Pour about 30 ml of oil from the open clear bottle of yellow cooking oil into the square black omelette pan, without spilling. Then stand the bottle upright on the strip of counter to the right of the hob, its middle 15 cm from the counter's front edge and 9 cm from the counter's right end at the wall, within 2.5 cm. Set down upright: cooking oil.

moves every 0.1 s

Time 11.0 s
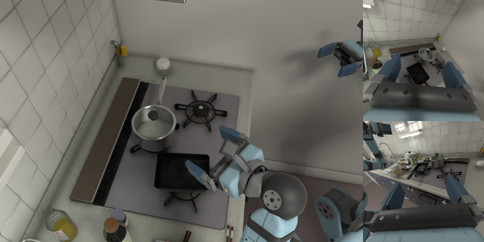C552 R620671441407507465465504594094e724746443 L510639338435529570569484570094e520707251

hold
R500498500 L500498500
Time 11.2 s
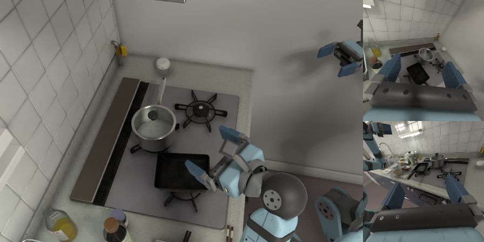C552 R620671441407507465465504594094e724746443 L510639339435529570569484570094e520707251

R500492500e500492500 L500492500e500492500
R500484500e500484499 L500484500e501484500
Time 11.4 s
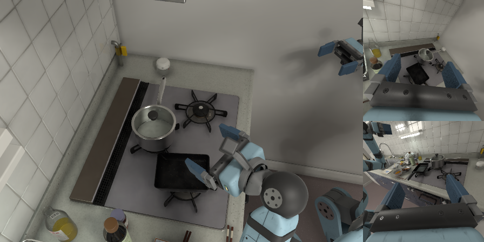C552 R620668441407507465465504594094e724744443 L510636339435529570569484570094e519705251

R500478500e500478500 L500477500e500478500
R500474500e498476503 L500474500e498473500
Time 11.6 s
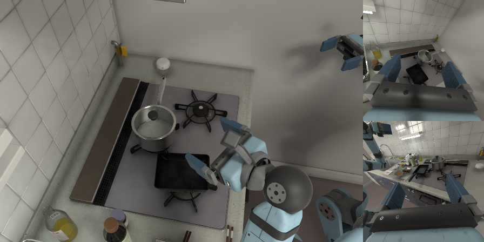C552 R620663441407507465465504594094e724740443 L510631339435529570569484570094e519700251

R500475500e498477503 L500475500e498474499
R500479500e500479501 L500479500e500479500
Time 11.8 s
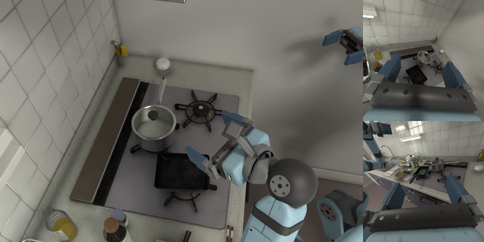C552 R620658441407507465465504594094e723734444 L510625339435529570569484570094e519694251

R500480500e501480500 L500480500e500481500
R500480500e500480500 L500480500e500480500
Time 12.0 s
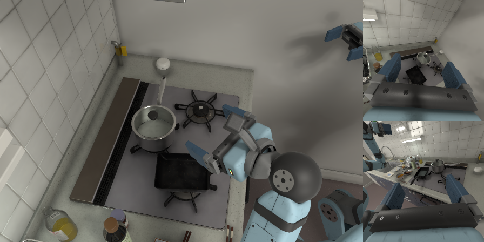C552 R620653441407507465465504594094e723730444 L510621339435529570569484570094e519690251

R500480500e500480500 L500480500e500480500
R500480500e500480499 L500481500e501481500
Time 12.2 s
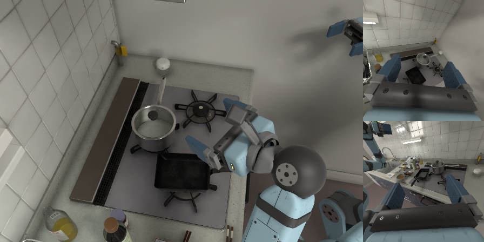C552 R620650441407507465465504594094e723725444 L510617339435529570569484570094e519685251

R500484500e502482497 L500484500e503485501
R500491500e503488495 L500491500e503492501
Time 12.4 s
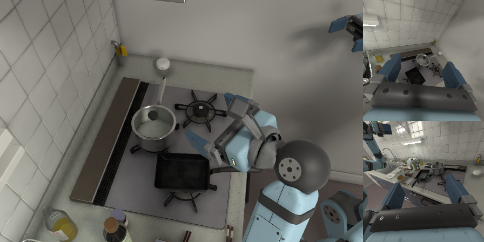C552 R620645441407507465465504594094e723721443 L510613339435529570569484570094e519681251

L500497500
R500500500
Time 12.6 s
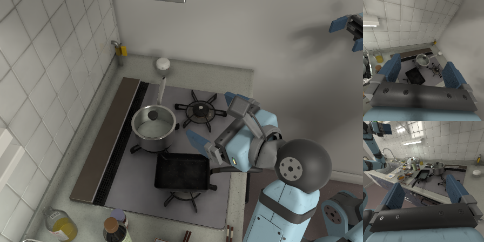C552 R620645441407507465465504594094e724720443 L510613338435529570569484570094e520681251

hold
hold
hold
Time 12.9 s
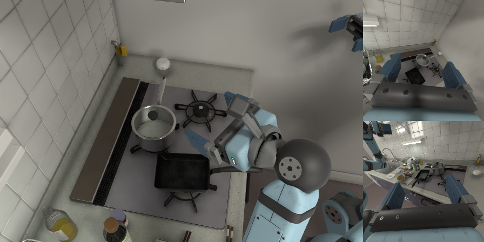C552 R620645441407507465465504594094e724720443 L510613339435529570569484570094e520681251

L500500500
L498501501500500499500
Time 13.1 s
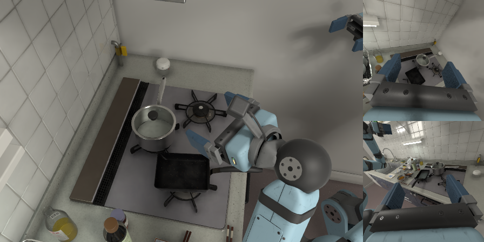C552 R620645441407507465465504594094e724720443 L510613339435529570569484570094e520681251

L496502503500500498500
L493503505501500496500e498500505
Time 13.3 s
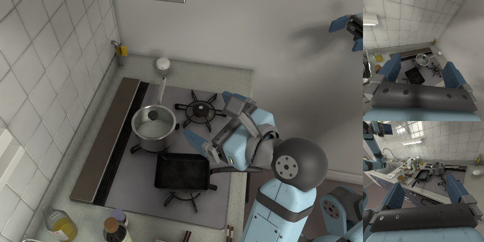C552 R620645441407507465465504594094e724720443 L509614339436531570569482570094e520681251

L490504507501499494500e496500507
L488506510501499493500e496499507
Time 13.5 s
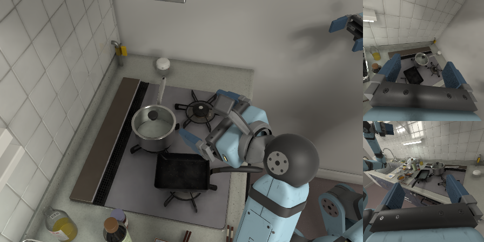C552 R620645441407507465465504594094e724720443 L507614341437532570568479571094e519681253

L486509512500499491500e495499508
L483511514500498490500e494499510
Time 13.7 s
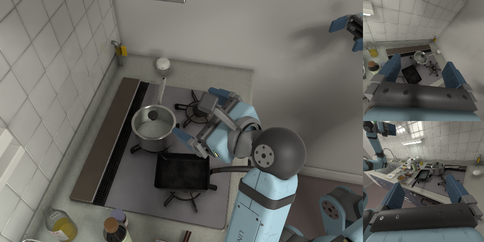C552 R620645441407507465465504594094e724720443 L503617344439538570565474571094e518681255

L481512516500497489500e493498511
L479515519500497487500e493498511
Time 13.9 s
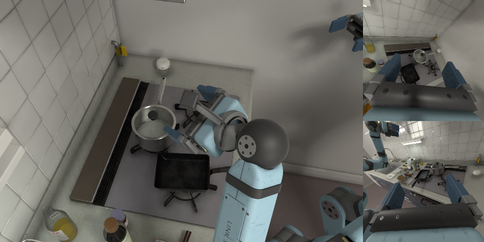C552 R620645441407507465465504594094e724720443 L499620348441543568561468573094e516680257

L478518521500497486500e493497512
L477520523499496486500e492497514
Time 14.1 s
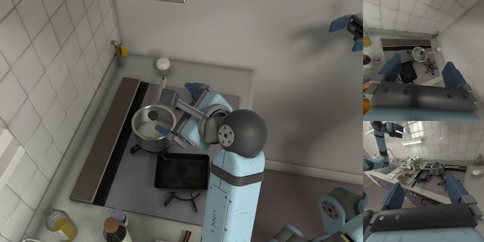C552 R620645441407507465465504594094e724720443 L494624353444550566555462575094e515680260

L477523524498495486500e492496515
L476526526497493486500e491494515
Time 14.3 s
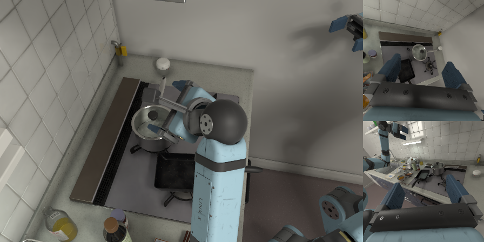C552 R620645441407507465465504594094e724720443 L489630359448557563547458578094e513679263

L476529526497492485500e491493515
L476532526496492485500e492494516
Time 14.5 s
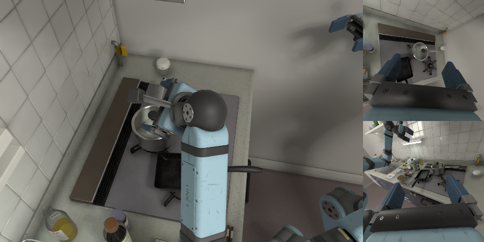C552 R620645441407507465465504594094e724720443 L483636365451565558537455582094e511677266

L476535525494491486500e492493516
L476537524493489487500e491491516
